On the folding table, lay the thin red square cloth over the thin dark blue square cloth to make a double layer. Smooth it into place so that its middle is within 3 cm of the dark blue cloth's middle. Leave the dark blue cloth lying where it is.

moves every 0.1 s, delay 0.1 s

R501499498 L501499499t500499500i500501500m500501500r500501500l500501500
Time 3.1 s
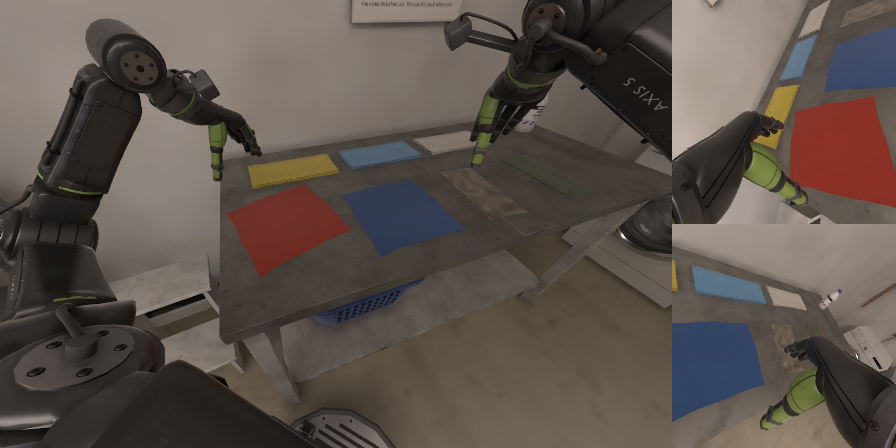C543 R567548353500600500543500590096t515488623i521606624m504606625r487607622l472604602e595532273 L447560363501600500458500409096t515512623i521394624m504394625r487393622l472396602e393564309

L506509500500501500500t500489501i500512501m500512500r500512500l500509505
L514524501500503500500t500491501i500508501r500512500l500508504
R500499499 L520533502501505500500t500493501i500506500m500505500r500505500
L521536503501505500500m500499500r500503500l501503501
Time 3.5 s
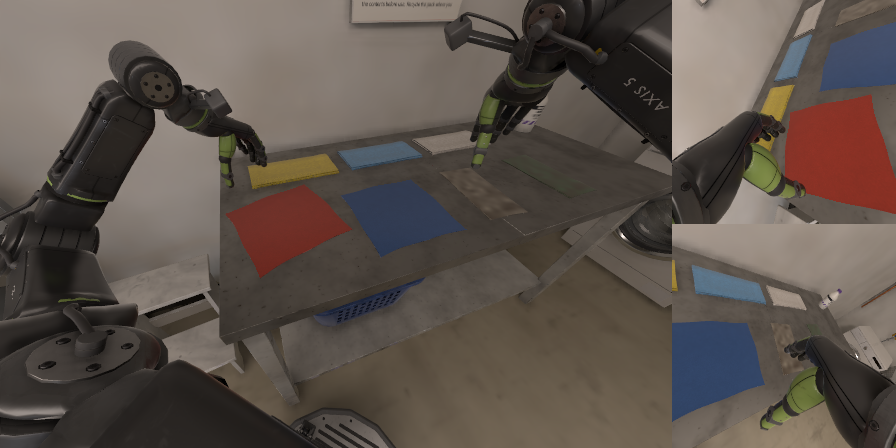C543 R567548353500600500543500590096t515488623i521606624m504606625r487607622l472604602e595532273 L451567364501600500455500411084t515503624i521404625m504404625r487404622l472404607e393566308

L521536503500505500500t500491501i500505501m500502500
L521536502500505500500t500499500i500501500m500501500
L522535502501505500500t500490501i500507501m500503500l499497499
L521535503501504500500t500501500i500499500m500501500
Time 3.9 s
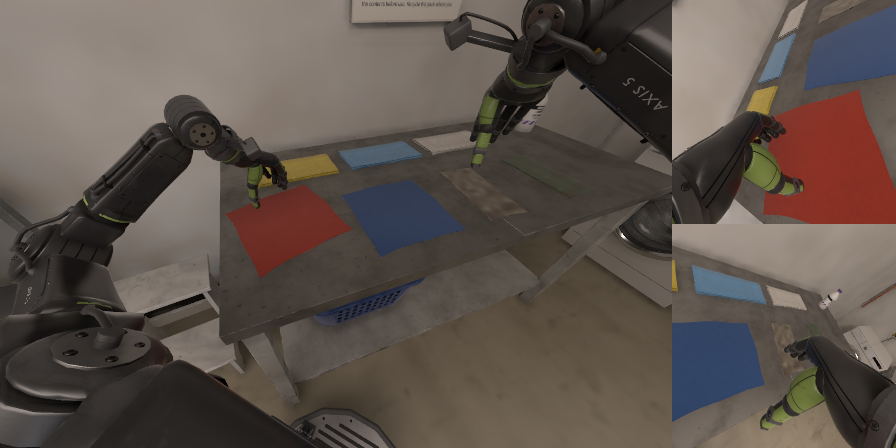C543 R567548353500600500543500590096t515488623i521606624m504606625r487607622l472604602e595532273 L461584366500600500448500415077t515498625i521407626m504405625r488406622l473408608e394572307

L516526502501503500500t500491500i500504500m500503500
L507510500t500504499i500498499m500501500
L501500498t500496500i500503500m500502500
Lt500507499i500497500m500499500
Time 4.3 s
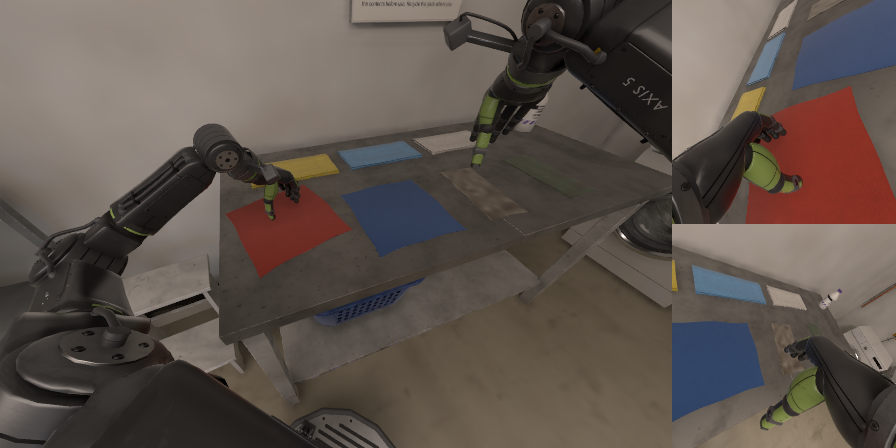C543 R567548353500600500543500590096t515488623i521606624m504606625r487607622l472604602e595532273 L466593367500600501445501416071t515494625i521409625m504407625r488406622l472405607e396578307

hold
Lm500499500
hold
L501497498
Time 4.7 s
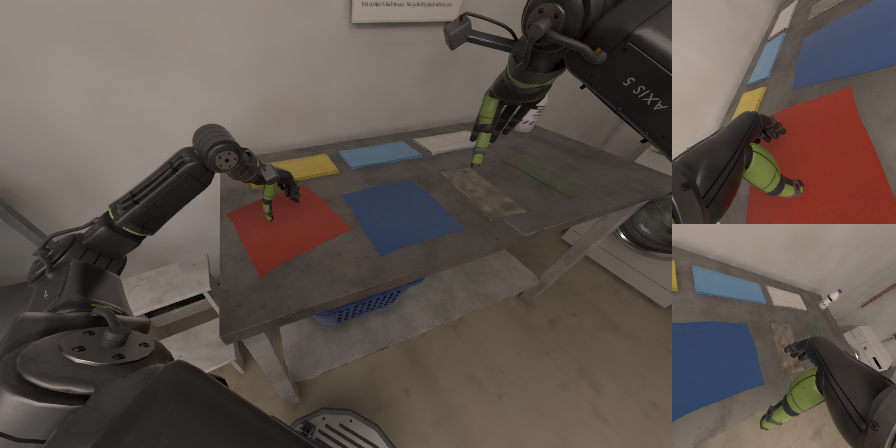C543 R567548353500600500543500590096t515488623i521606624m504606625r487607622l472604602e595532273 L466593367500600501445501416077t515499624i521407626m504406625r488406622l472405607e396578307

hold
hold
L501501499
L500512499
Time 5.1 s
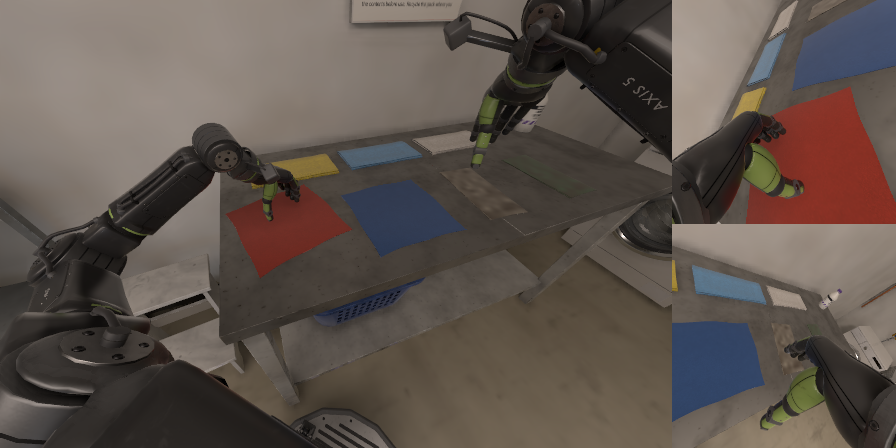C543 R567548353500600500543500590096t515488623i521606624m504606625r487607622l472604602e595532273 L466593367500600501445501416078t515500624i521407626m504406625r488406622l472405607e396578307

L500523499
L500522498
L500516498
L500511499
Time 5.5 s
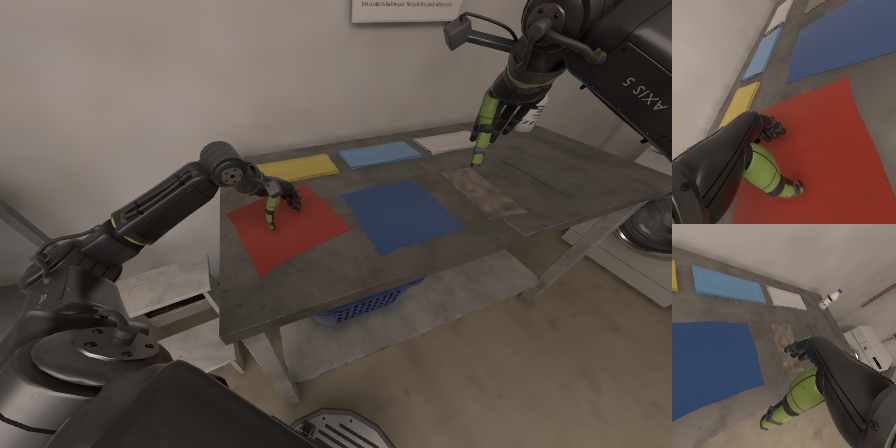C543 R567548353500600500543500590096t515488623i521606624m504606625r487607622l472604602e595532273 L466602367500600501445501416078t515500624i521407626m504406625r488406622l472405607e394579305

L501508499
hold
L500501498
hold
hold
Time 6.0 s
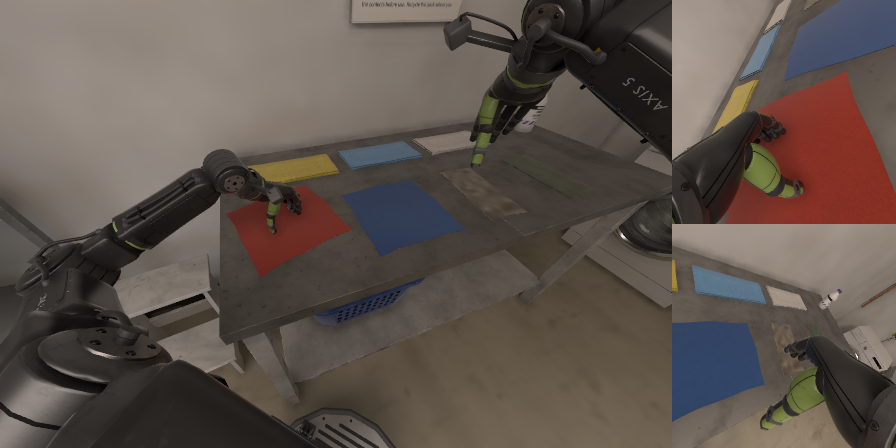C543 R567547353500600500543500590096t515488623i521606624m504606625r487607622l472604602e595532273 L466604367500600502445502416078t515500624i521407626m504407625r488406622l472405607e393580304

Rt500505501i500495501m500494500r500494500l500496502 L508501488499502500500
R498501498t500512501i500488501m500488500r500488500l500491505 L515501477499503500500
R484511495500503500500t500508501i500493501m500488500r500489500 L518501472499504500500
R469523491500506500500t500506500i500496500m500495500r500495500e492505507 L518501472499504500500
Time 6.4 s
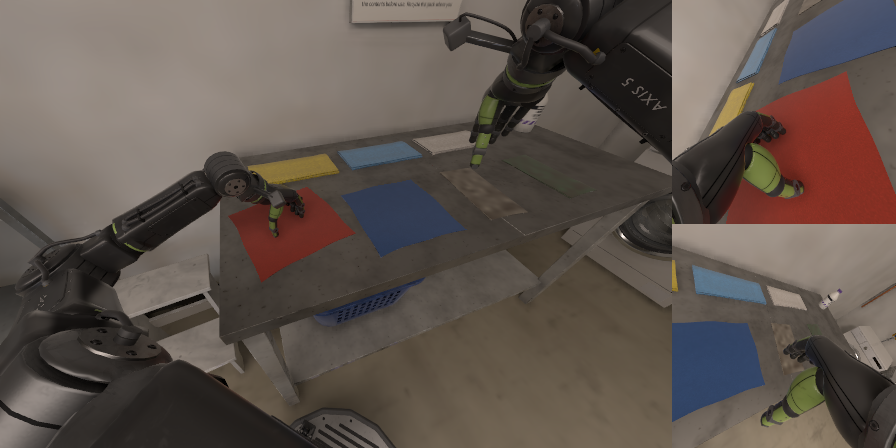C543 R566548353500600500543500590091t515494624i521599626m504600625r488600622l472600605e595532273 L469604363501600501444501417078t515500624i521407626m504406625r488406622l472405607e394580303

R462528490500507500500t500503500i500498500r500498500e489501507 L518501473500504500500t500500501
R461528491500507500500t500513501i500493501m500498500e486500508 L517499475500503500500m500501501
R462528490500507500500t500504500i500499500m500498500e482498510 L511490483499502500500
R462529490500507500500t500498500m500499500e480501511 L505481496499502500500i500499500r500504500l500503501
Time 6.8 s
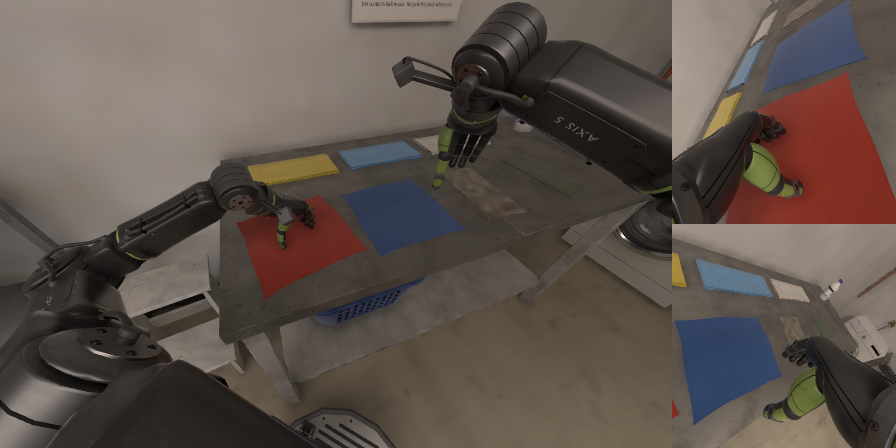C543 R551559350500600500552500586077t515502625i521593626m504594625r488594622l472595607e590533276 L476604352500600502439502421078t514500625i521407626m504406625r488406622l472405607e395582304

R462528490500507500500i500502499e476504513 L503482515500506500500t501494500i500502500m500502499r500505500l500504502
R462528490500507501500e473500512 L504489530500512500500t501486500i500507500m500504499
R462528491500507501500e470494510 L505492536499514500500t501478499i500511500m500505499r500502500
R463528490500507500500e467495510 L505491537500514501500t500506499i500497500m500498500r500496500l500496498
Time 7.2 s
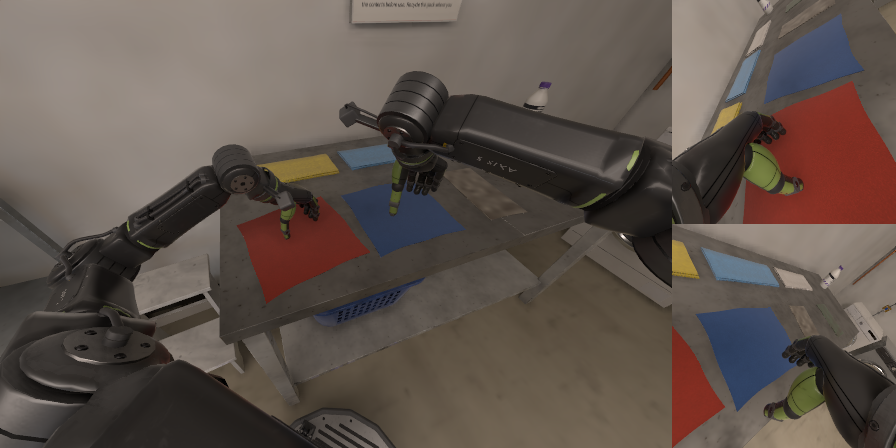C543 R534573346500600500561500579077t515501625i521593625m504593625r488594622l472595607e580534281 L478598358501600501431501427069t515494625i521410626m504409625r488410622l472409609e400583309

R463527490500507500500 L505491537501515501500
R462528490500507500500 L505492536500515500500
R462528490500507500500 L504492537500514500500
R465526491500507501500 L504491534501513501500
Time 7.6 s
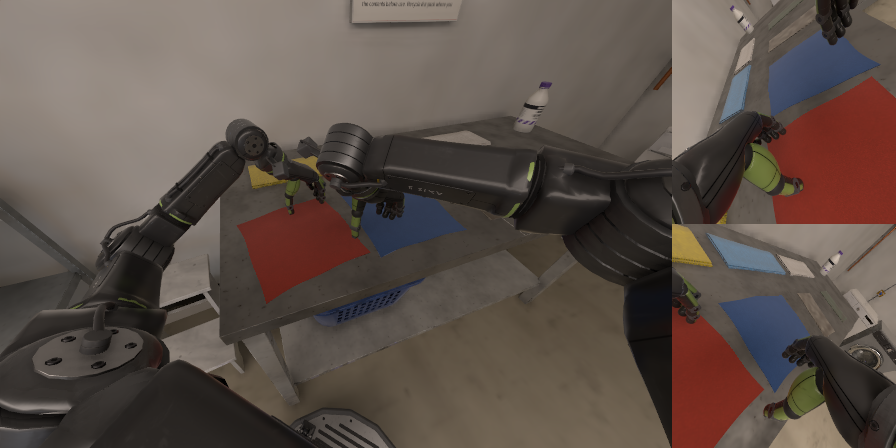C543 R517586342500600500569500572078t515501625i521593625m504593625r488594622l472595607e566535286 L480595374500600499417500445076t515498624i521407626m504407625r488407622l473409608e411583318

R478515493 L503494520501508501500
R494504496500501500500
hold
L500498498
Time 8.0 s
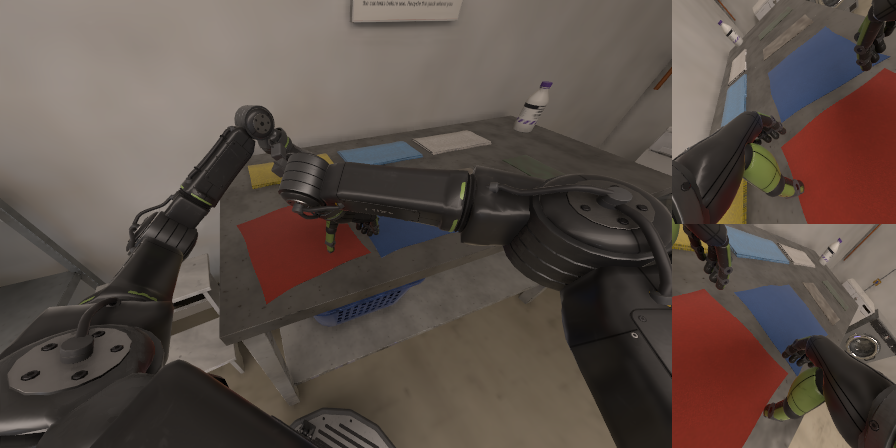C544 R507594340500600500574500567078t515501625i521593625m504593625r488594622l472595607e556539287 L481593384499600499410499456077t515499624i521407626m504407625r488406622l473409608e419580324

hold
hold
R501498499
L500499499
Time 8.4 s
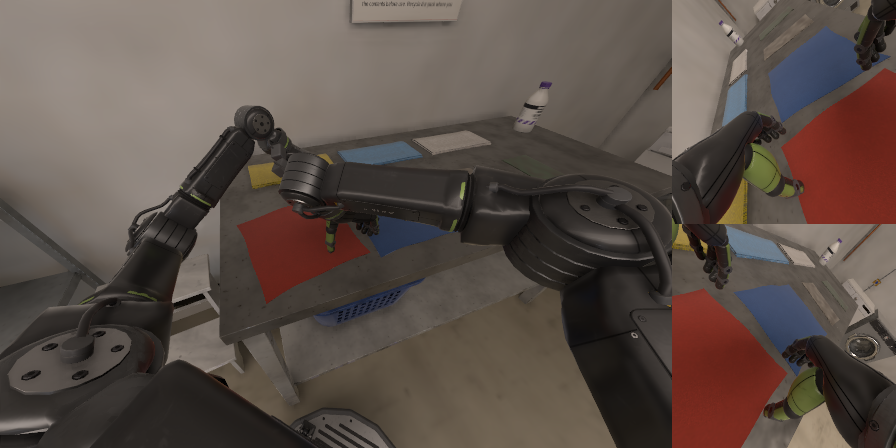C543 R507593340500600500574500567078t515501625i521593625m504593625r488594622l472595607e556539288 L481593384499600500410499455077t515499624i521407626m504407625r488406622l473409608e419581324

hold
hold
R496512500500501500500 L498512499500502500500
R492524501500502500500 L497524499500503500500
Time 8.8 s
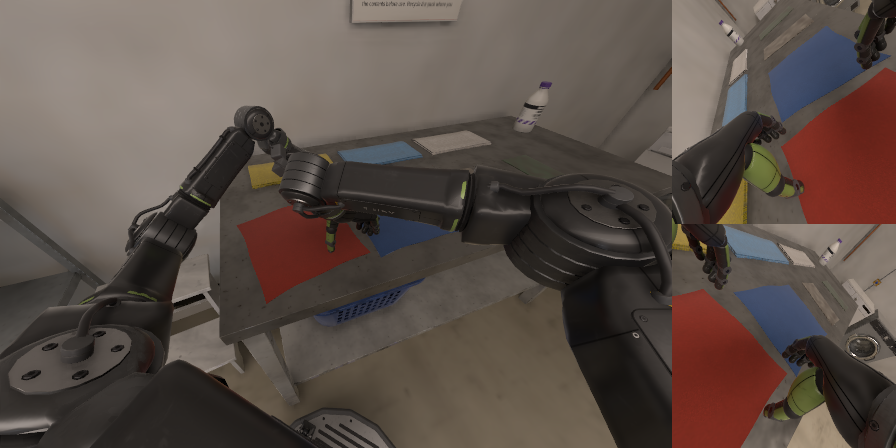C543 R507594340500600500574500567078t515501625i521593625m504593625r488594622l472595607e556539288 L481594384499600500410500456077t515499624i521407626m504407625r488406622l473409608e419581324

R493523500500502500500e491521503 L498524500
R498516499e496522503 L500516499
R501511498e500514501 L501510498
R502508498e498508501 L501507498
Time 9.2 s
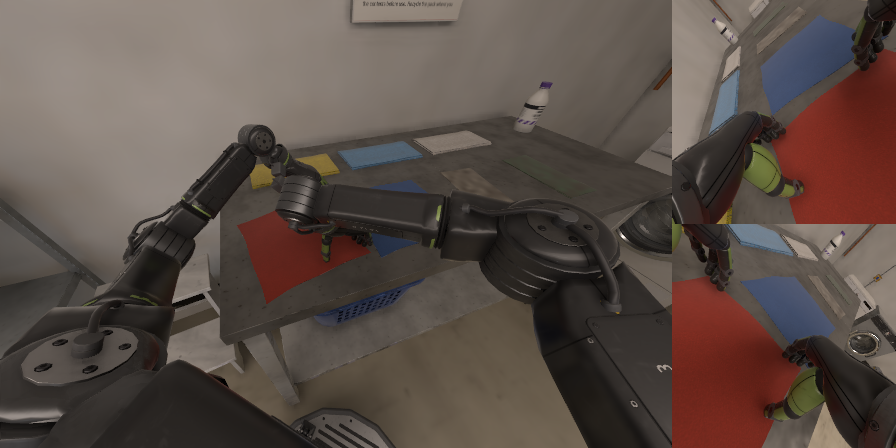C543 R505603341500600499575501566078t515501625i521593625m504593625r488594622l472595607e553547289 L480603384499600500409499458077t515499624i521407626m504407625r488406622l473409608e418584321

L500504498
R500502499
hold
Lm500499501
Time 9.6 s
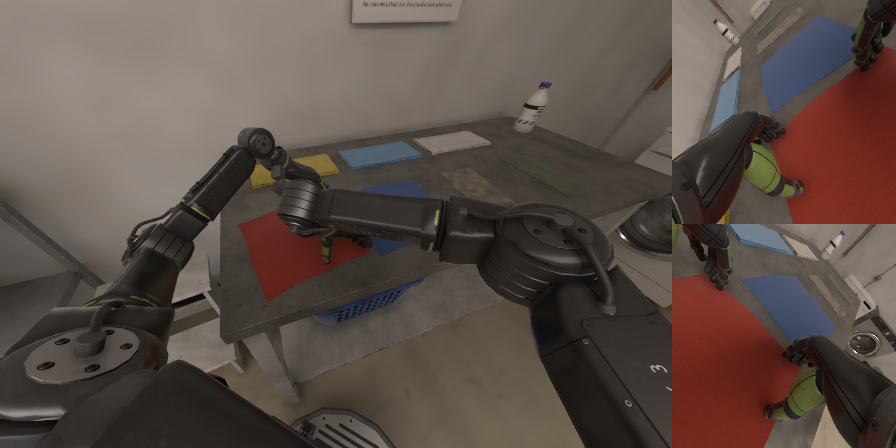C543 R505604341500600500575500566078t515500625i521593625m504593625r488594622l472595607e553549290 L480604385500600501409501458078t515500624i521407626m504407625r488406622l473409608e417585321

Li500500499
L501502499
R500502499t500504500i500494500m500494501r500495500l501497501 Lt500494500i500504500m500505501r500505500l499505501
Li500507500m500505500l499505501
Ri500494500r500495500 Lt500494500m500505500r500505500l499504500
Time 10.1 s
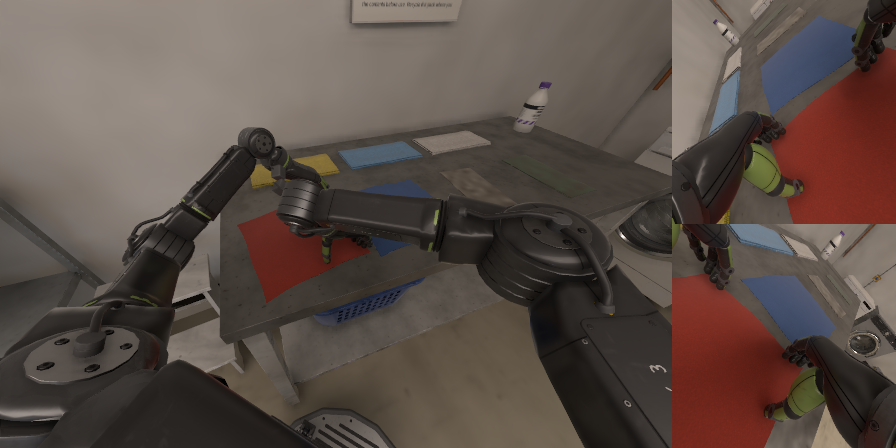C543 R505604341500600500575500566075t515501625i521590625m504592625r488591622l472594608e553549290 L480604385500600501409501458073t515497624i521409625m504409625r488409622l473413610e417585321

Rt500504500i500494500m500495500r500495500l500491501 L500502498t500494500i500506500m500505500r500505500l499499499
Rt500504500i500494500m500495500r500495500 Li500506500m500505500r500505500l499497498
Ri500494500m500495500r500495500l500493501 Lt500495500i500506500m500505500r500505500
Rt500504500i500495500m500495500r500495500l500494500 Lt500495500i500505500m500505500r500505500l499492498
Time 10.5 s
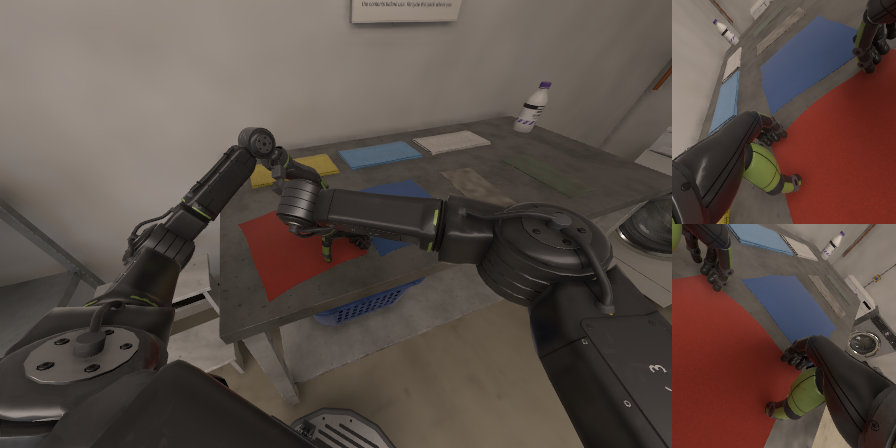C543 R504604341500600500575500566066t514505624i521584625m504587625r488585622l473584609e553549289 L480604385500600501409501458061t515491624i521416625m504414625r488415622l473418611e417585321

Rt501504500i500495500m500495500r500495500l500494500 Lt500495500i500506500m500505500r500505500
Rt501504500i500495500m500495500r500495500 Lt500495500m500505500r500505500
Rt500505500i500495500m500495500r500495500l500495500 Lt500496500i500505500r500505500
Rt500505500i500495500m500495500r500495500l500494500 Lt500496500i500505500m500504500r500505500
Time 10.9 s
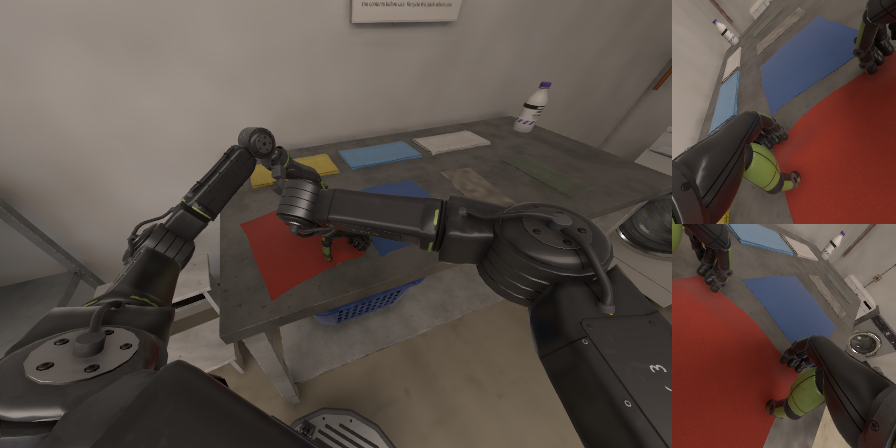C543 R504604341500600500575500566058t515507624i521580625m504582625r488579622l473578609e553549289 L480604385500600500409500458051t515486624i521421625m504419625r488421622l472410609e417585321

Rt500505500i500495500m500496500r500495500 Lt500496500m500504500r500505500
Rt500506500i500495500m500496500r500495500l500495500 Lt500496500i500505500m500504500r500505500
Rm500496500r500495500l500495500 L500502499t500496500m500504500r500505500
Rt500506500i500495500m500496500r500495500l500495500 Lt500496500i500504500m500504500r500505500
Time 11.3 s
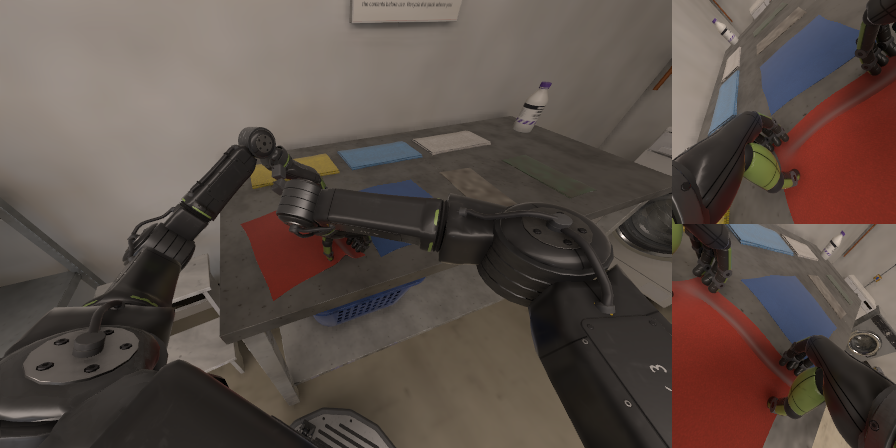C543 R504604341500600500575500566049t515512624i521575625m504577625r488573622l473571609e553549289 L480604385500600500409500458045t516484624i521424625m504424625r488428622l472410609e417585321

Rt500506500m500496500r500495500l500495500 Lt499496500i500504500m500504500r500505500
Rt501506500i500496500m500496500r500495500l500495500 Lt499501500i499504500m500504500r500505500
Rt501506500i499496500m500496500r500495500l500495500 Li499504500m500504500r500505500
Rt501506500i499496500m500496500r500495500l500496500 Li499505500m500504500r500505500
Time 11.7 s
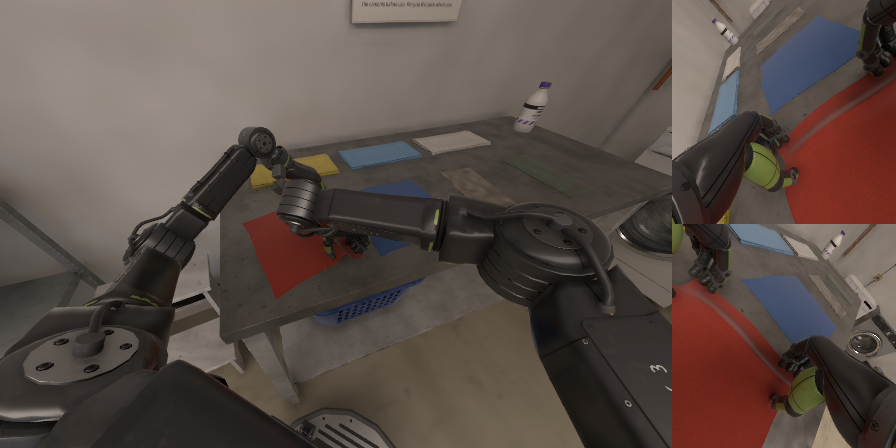C543 R504604341500600500575500566040t515517624i522572625m504572625r488566622l473565609e553549290 L480604385500600500409500458039t515482624i521427625m504428625r488434622l472410609e417585321

Rt500506500i499496500m500496500r500495500l500496500 Lm500504500r500505500
Rt500506500i500495500m500496500r500495500l500495500 Lt500501500i500505500m500504500r500505500
Rt500506500i500495500m500496500r500495500 Li500505500m500504500r500505500
Rt500506500i500495500m500496500r500495500l500495500 Li500505500m500504500r500505500
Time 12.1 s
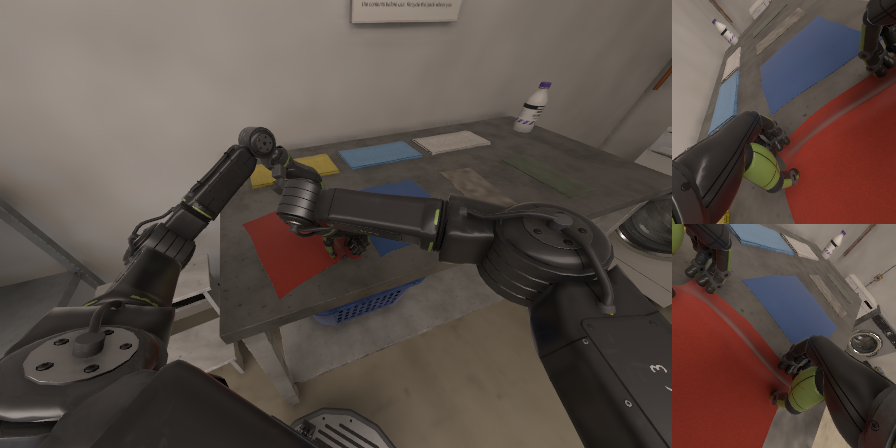C543 R504604341500600500575500566030t515522625i521568625m504567625r488560622l473559609e553549290 L480604385500600500409500458036t515483624i521431625m504433625r488440622l472410609e417585321

Rt500506500i500495500m500496501r500495500l500495500 Li500506500m500504500r500505500
Rt500507500i500494500m500496501r500495500l500495500 Li500506500m500504501r500505500
Rt500507500i500494500m500495500r500495500l500495500 Li500506499m500504500r500505500
Rt501507500i499494500m500494500r500494500l500495500 Li499507499m500505500r500505500
